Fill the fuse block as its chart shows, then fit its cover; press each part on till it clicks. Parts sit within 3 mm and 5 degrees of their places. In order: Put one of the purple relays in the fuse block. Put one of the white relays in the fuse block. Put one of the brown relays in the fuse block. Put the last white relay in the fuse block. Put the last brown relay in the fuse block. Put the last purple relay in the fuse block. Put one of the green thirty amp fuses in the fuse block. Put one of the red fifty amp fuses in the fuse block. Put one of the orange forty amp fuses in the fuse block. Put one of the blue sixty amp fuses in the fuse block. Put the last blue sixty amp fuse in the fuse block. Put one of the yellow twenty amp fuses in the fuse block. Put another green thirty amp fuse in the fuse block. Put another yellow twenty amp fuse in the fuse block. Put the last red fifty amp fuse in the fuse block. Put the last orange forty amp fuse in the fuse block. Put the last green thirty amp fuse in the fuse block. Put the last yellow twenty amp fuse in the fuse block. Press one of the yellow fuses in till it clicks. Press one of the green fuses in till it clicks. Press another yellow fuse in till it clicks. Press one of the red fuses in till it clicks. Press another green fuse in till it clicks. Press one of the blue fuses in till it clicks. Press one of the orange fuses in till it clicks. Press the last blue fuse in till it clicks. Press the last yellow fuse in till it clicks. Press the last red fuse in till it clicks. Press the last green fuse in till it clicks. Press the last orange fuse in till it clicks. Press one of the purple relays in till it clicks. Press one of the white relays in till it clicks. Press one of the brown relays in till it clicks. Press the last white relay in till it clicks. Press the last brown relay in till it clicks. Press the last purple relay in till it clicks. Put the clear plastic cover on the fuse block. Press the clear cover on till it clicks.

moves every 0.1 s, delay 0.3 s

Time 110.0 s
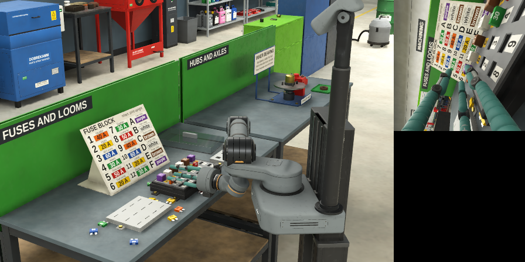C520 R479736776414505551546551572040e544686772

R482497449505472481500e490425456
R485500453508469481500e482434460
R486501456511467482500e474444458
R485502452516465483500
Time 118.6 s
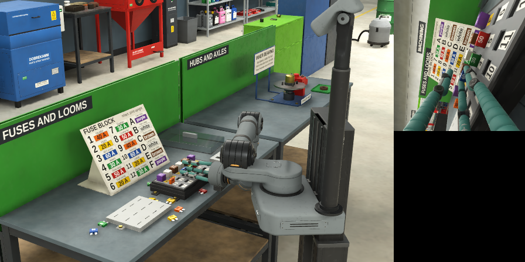C520 R491741796414504551546552573034e556679764

hold
R501502499499500499510
R501502499499500499506
hold
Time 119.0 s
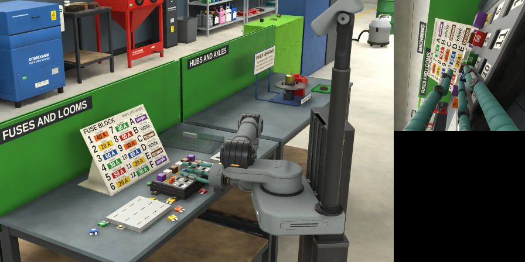C520 R491742796414503551545551573034e556681765

hold
R500497500
R500490501
R500485501
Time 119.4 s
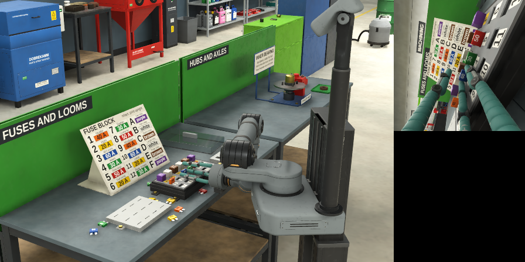C520 R491743796414504551546552572040e556681765

R500483500
R491481490505498495500
R477480472513494486500
R468484459521489479505
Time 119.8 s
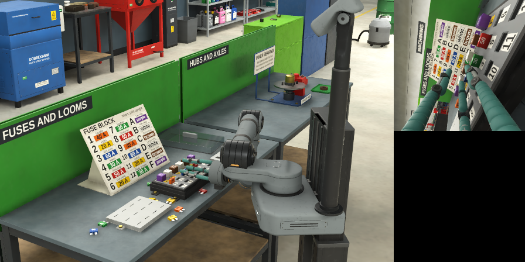C520 R491738796414505551546552572040e556677764

R467490458527484474500
R472496464531481473500
R474500466533478474500
R476502467533476476500
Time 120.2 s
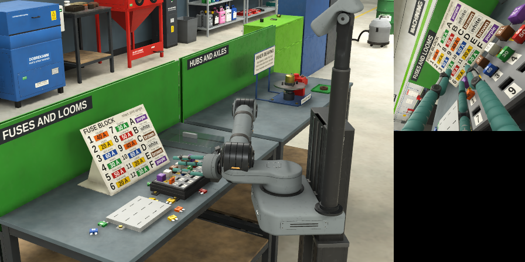C520 R481731783411514543546522586044e549663758

R477502467534474478500
R478502469535472480500
R479503470534471482500
R479503470534470484500
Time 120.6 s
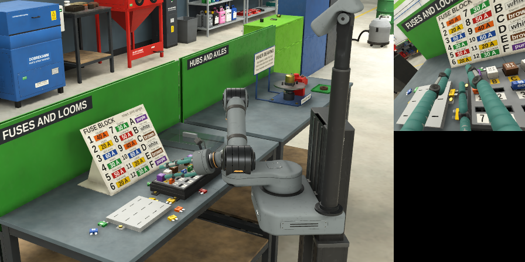C520 R470731769409532525512463592045e539650746

R480503471534470486500
R481503472535469488500
R481503472535467489500
R480502473534467489500
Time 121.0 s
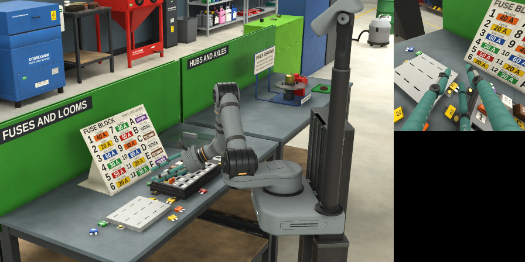C520 R461732755412548506463426556045e530641735

R480502475533466490500
R480501475533465491500
R480500476532465491500
R479500476531464491500
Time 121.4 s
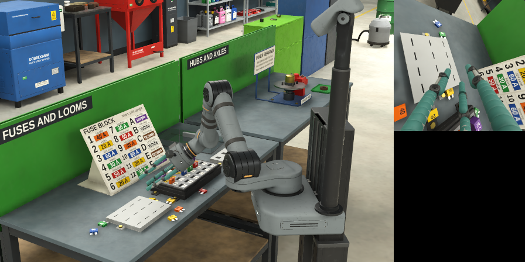C520 R453733744422562493439422488045e522636723

R477499476530463491500
R477499476528463491500
R476498475527461491500
R475498475525460490500
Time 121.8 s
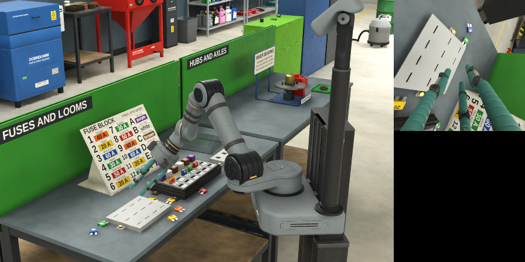C520 R444734733437577488455451425045e513632712

R474497475524460489500
R473498473522460488500
R473501471519459487500
R473504471516458486500
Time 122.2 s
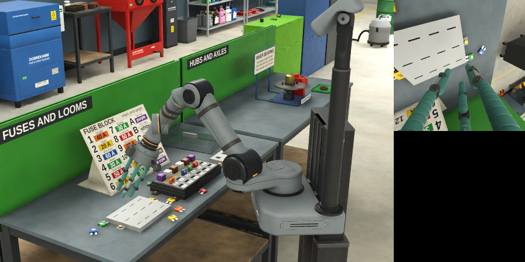C520 R434733723457589489505490401045e503630703

R472507471514457486500
R473513473510461487500
R476519475506469489500
R478523477503474491500
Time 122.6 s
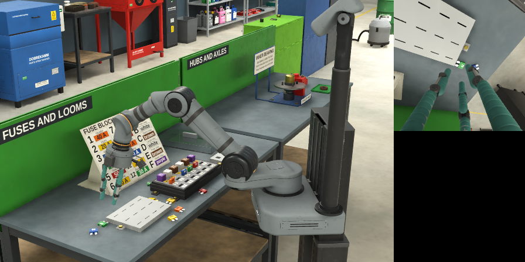C520 R422733711481598495563508423045e489635696

R483525481501481494500
R490526488500489497500
R495520494500495499500
R497509498
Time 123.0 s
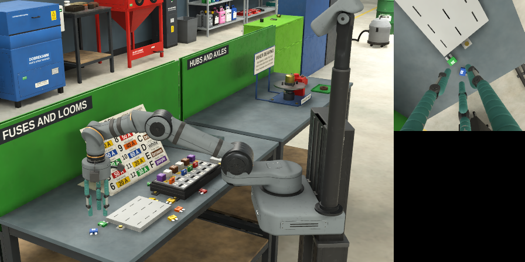C520 R412742701500600500591500459045e472655693

hold
hold
hold
hold
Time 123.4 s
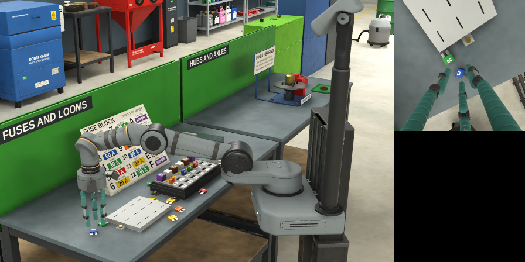C520 R411749698502600500594498465045e467667693

R496505503500500501500
R493510506
R493515506499500501500
R496516504
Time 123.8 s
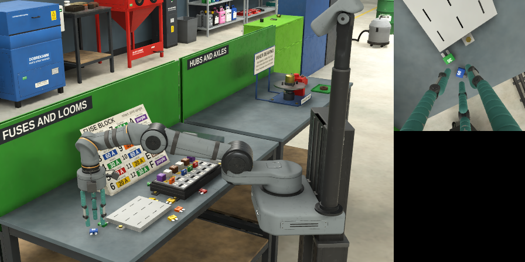C520 R410749699501600500594499465045e467667693

R498513501
R499509500500500501460
R499505500500500500460
R499503500500500500460
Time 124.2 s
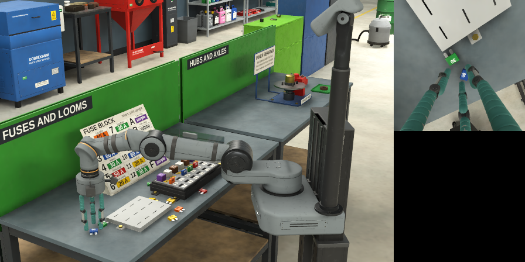C520 R408755701501600499594499465045e466674695

R500502500500500500462
hold
hold
hold
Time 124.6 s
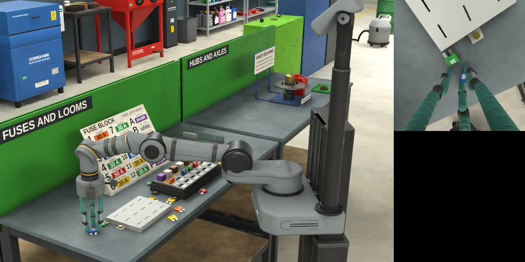C520 R408757701500600499594500465035e466676695

hold
R500488501
R501474502501500501500
R505465506502499503500e508456493
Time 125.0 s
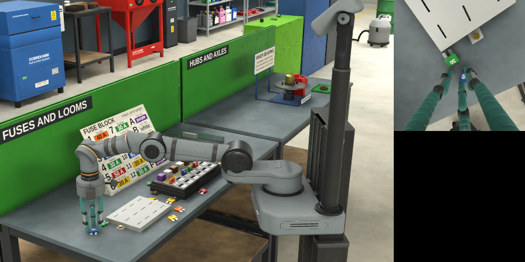C520 R408757701500600499594499465034e466676695

R511466510503497504500e515450490
R514466513503496505500e521452492
R518472518505496506500e527453493
R524478526507494509500e535451493
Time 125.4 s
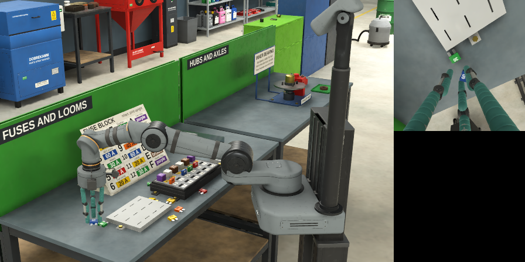C520 R409746703497600500594503466034e468666694

R529482530509493511500
R535486535511491512500
R540492541513490513500
R537496537512492512500
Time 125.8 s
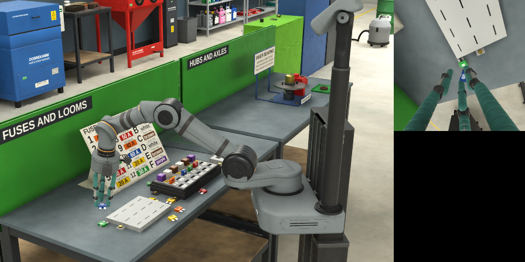C520 R418735712484598507595517475034e480644691

R525499524508495507500
R513501513505497503500
R507502509504498502500
R508500509503498502500
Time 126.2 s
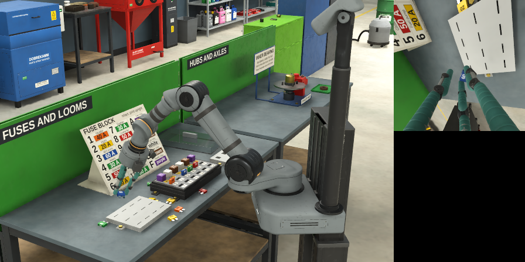C520 R433731727463591520592539492034e499628690

R510499510503498503500
R508500509503498503500
R506500508503498503500e501488517
R510500510503498502500e502485525
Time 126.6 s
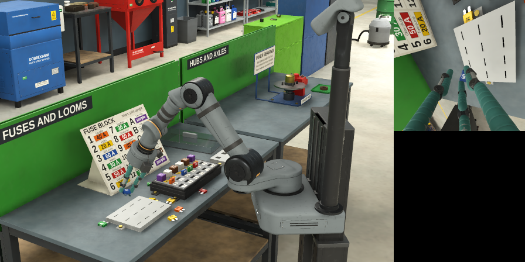C520 R437731730459588523590543497034e503626691

R513500513503498502500e505488525
R511499511503498503500e506492521
R512499512504497504500e507495518
R514500514505497505500e507498515
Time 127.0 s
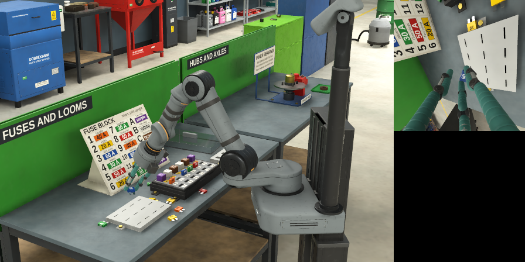C520 R441731735455585527589546502034e505622697

R515500515506496505500e506499513
R516500516506496505500e504501511
R515499516506497505500e504504508
R516499516507497505500e507507506
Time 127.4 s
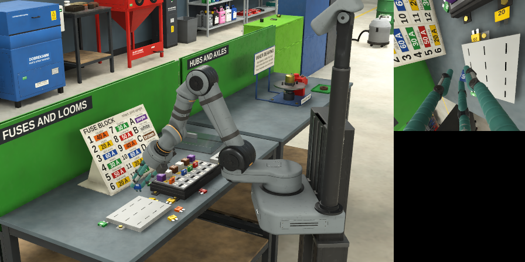C520 R446731741448580530585552509034e508619705

R520500520509497506500e510511509
R523500523510496507500e514514516
R525500524510496507500e518515522
R527500528511497507500e521518532
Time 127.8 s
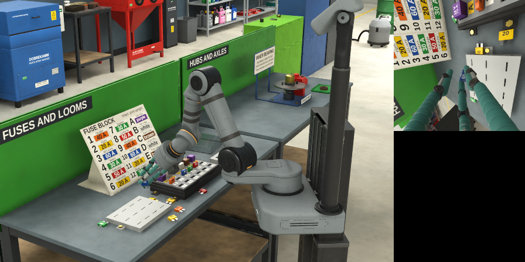C520 R453731748440572534580557520034e510621709

R534500535514496509500
R541499543517495511500
R547499546520494513500
R549500548522495514500
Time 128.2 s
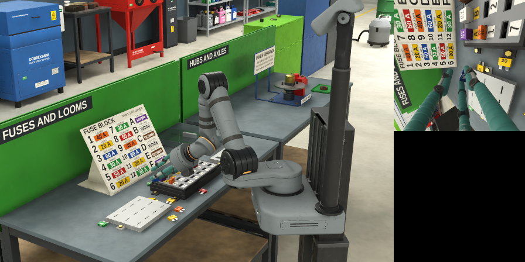C520 R464731758430559541571561534034e517627719

R549501549522496514500
R549502548521497513500
R548504546518499510500
R545506544514500507500
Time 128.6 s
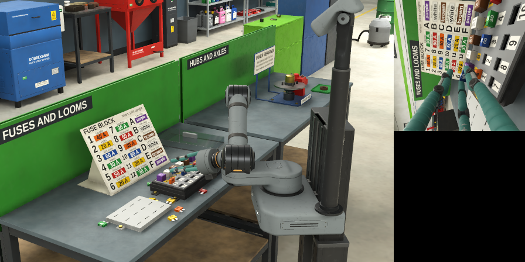C520 R484731778418530548555560558034e541646746

R533510533508500504500
R519514520
R508510510
Re493505483
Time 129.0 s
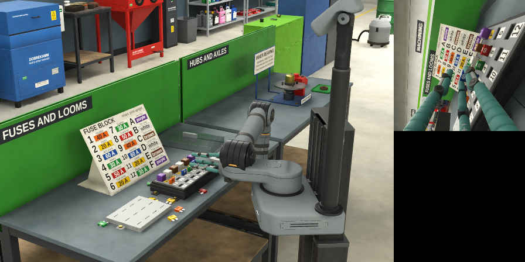C520 R503733797413506550546551573034e565668759

R500501500
hold
hold
R500506500501501500500
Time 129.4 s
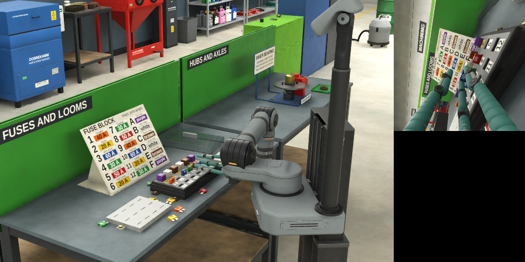C520 R507736801414505550545551573034e569673762

R500512499
R500513499501501500500
R500511499
R501510499
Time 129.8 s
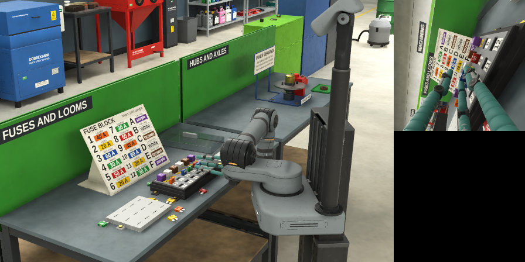C520 R507738801414505551546550573034e569675762

R501508499
R501506500
R501504500
hold
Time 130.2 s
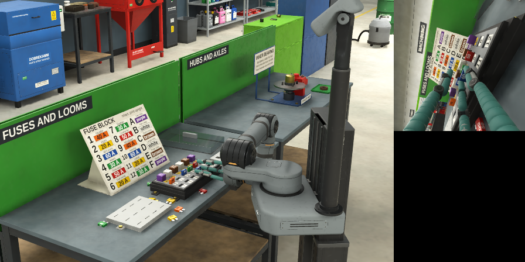C520 R507742800414504551546549574034e570680763

hold
R501502500499500500510
R501502500499500500505
hold
hold
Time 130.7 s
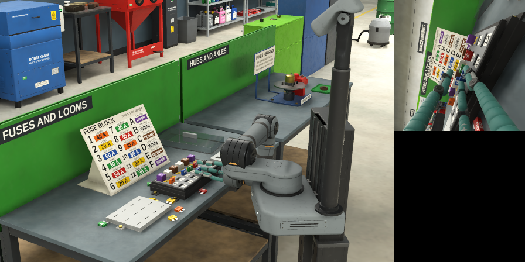C520 R507743800414504551546549574034e570682763

R500496500
R500490500
R500485501
R500483500
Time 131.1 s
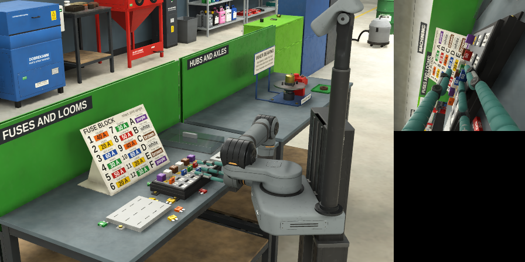C520 R507744800414504551546550573039e570682763

R496484490497502497500
R487488468491505492500
R479492451486508487461
R477495446481511484500e457436454
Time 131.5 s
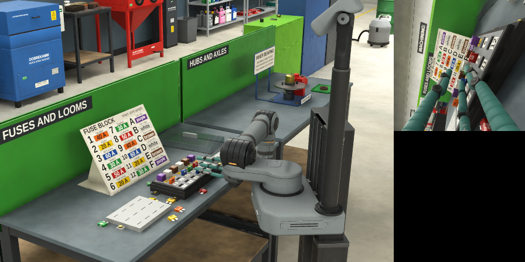C520 R507738800414504551546550573039e570676762

R478498448477513483500e440431440
R480500452477514484500e432434425
R482500455477515486500e438440413
R482499455477516487500e448449412
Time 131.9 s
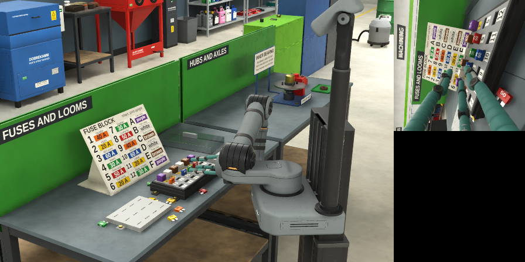C520 R500734783424529558563553556033e558654748

R481499455476516487500e461458420
R480501455475515487500
R481501455475515487500
R482502456475513488500
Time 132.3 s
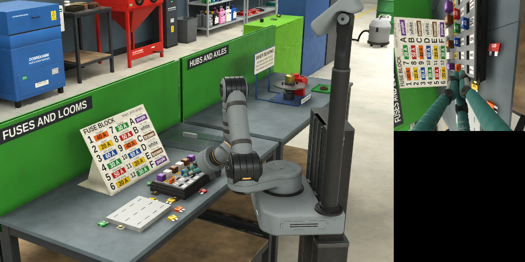C520 R493734763447564556583550522002e533629714

R481505455475511488500e486503480
R481508458477511488500e480510493
R481515455478510486500e469512506
R482524456479508486500
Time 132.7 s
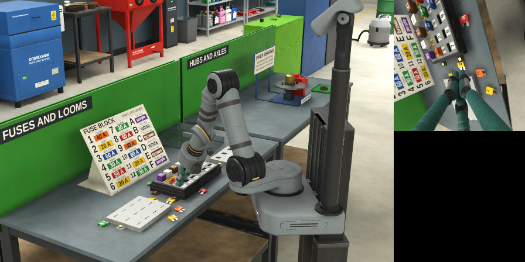C520 R486735743472589537593534487002e524619692

R486529467484506489500
R492528481491503495500
R497519492496501499500
hold
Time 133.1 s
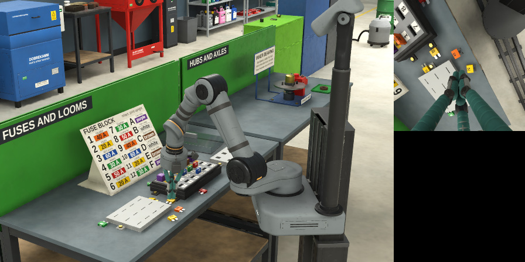C520 R478741725496600509594507466002e512624692

hold
R500500501
hold
hold
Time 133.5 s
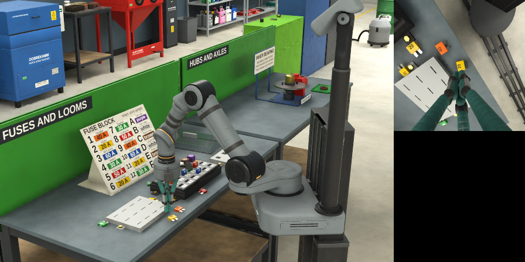C520 R476749719501600500593499463002e505629696

R500501501
hold
R500500501
hold
hold
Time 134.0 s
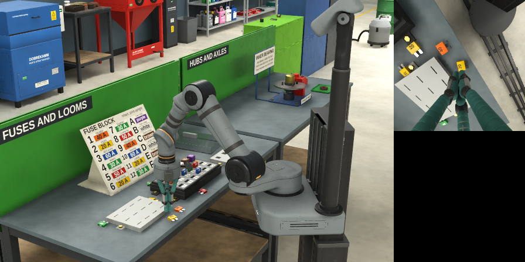C520 R476749720501600500593499463002e505629696

R506505500
R511511499
R511516498
R507516499
R503513500500500501500
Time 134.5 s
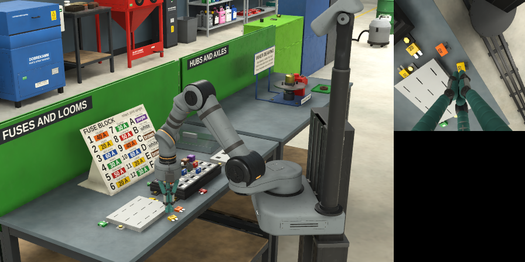C520 R478750720501600500593499463002e505630696

R501508500500501501500
R500504500500507500500
R500504500499515499500
R499504499499522499500
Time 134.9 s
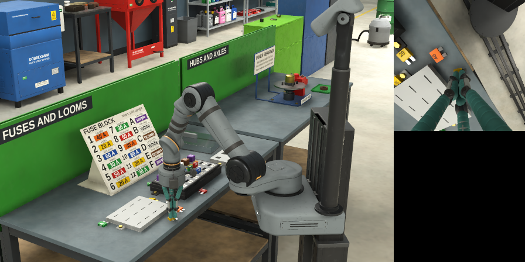C520 R481756720500600500593500463002e504632699

R499504499500527500500
R500504499500524500500
R500504499499519500500
R500500499499511500500
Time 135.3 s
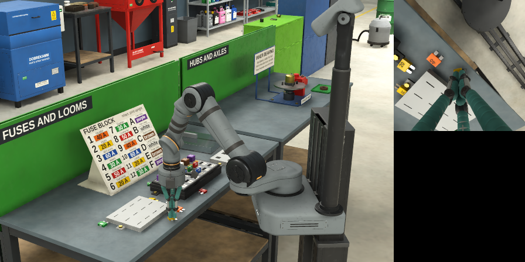C520 R480756720500600500581500442002e504632699

R500495500500502500539
R501488503500485500500
R502483506499471500500
R503486507499464499500
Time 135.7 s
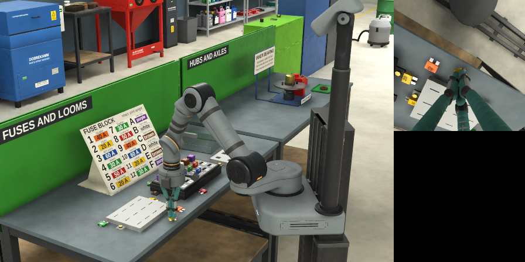C520 R480755719500600500566500425002e505633698

R502491507500465499500
R501496504500478500500
R501499501500492500500
R500500500
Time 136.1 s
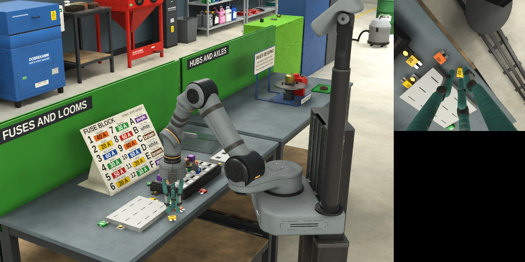C520 R481749722501600499591499459030e507629699

hold
R499501500
R497505502500502500500
R494510504500503500500
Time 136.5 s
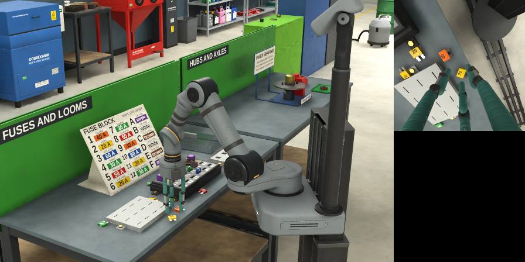C520 R481749723501600499596499471045e507628699

R494515504499503500500
R496517502
R498513501500501501500
R499508500501501501460e498507500
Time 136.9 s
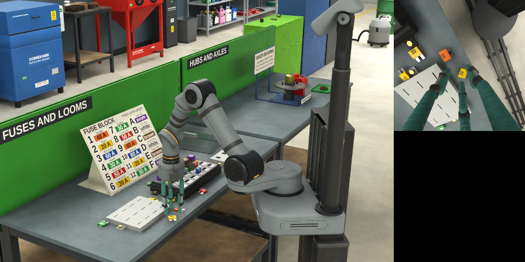C520 R480752723501600499595499469045e505630700

R500505500500501500460e499506500
R500503500500500500460
R500503499500500500460
hold
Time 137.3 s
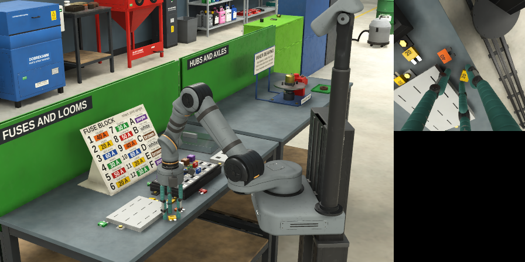C520 R479757724501600499594499467043e503634703

hold
hold
hold
hold
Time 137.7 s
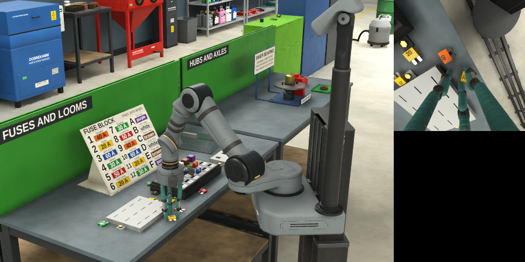C520 R479757724500600499594499467034e503634703

R501489499500502501500
R502475500499506503500
R504465504497520508500
R506465508494535513500
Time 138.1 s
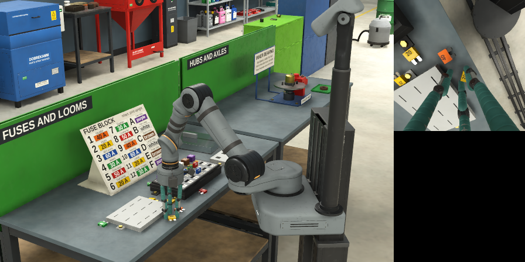C520 R479757724500600499594499467034e503634703

R507472510490542515500
R507479512488544515500
R506483513484544515500
R506486514481544514500
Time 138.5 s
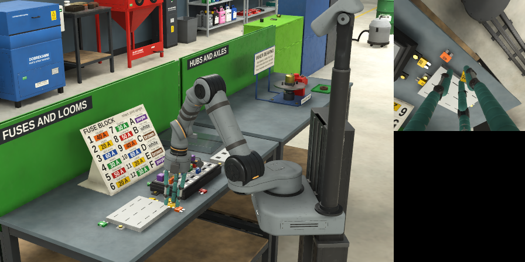C520 R481743726485599496575509434034e514625700

R505489516479543513500
R504491516477541512500
R503493516474541511500
R503494516472540511500
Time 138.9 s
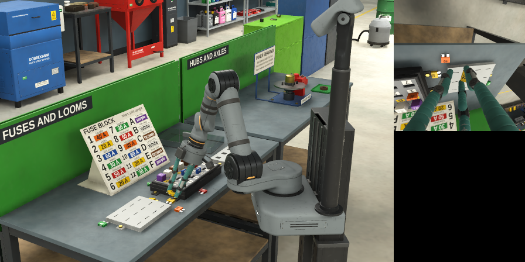C520 R483735731460591491517498401034e526622703

R502495516471539510500
R501496516470538509500
R500497517468538509500
R500497517467537510500
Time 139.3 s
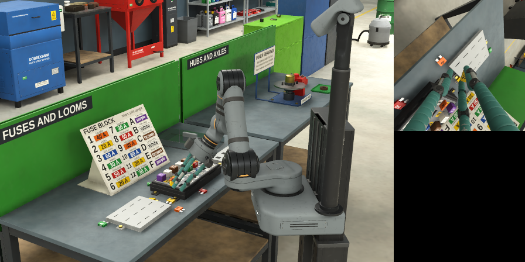C520 R484732738439578489462458418034e533624714

R499497518466536510500
R499497518466535510500
R498497519465535511500
R498497520465534511500
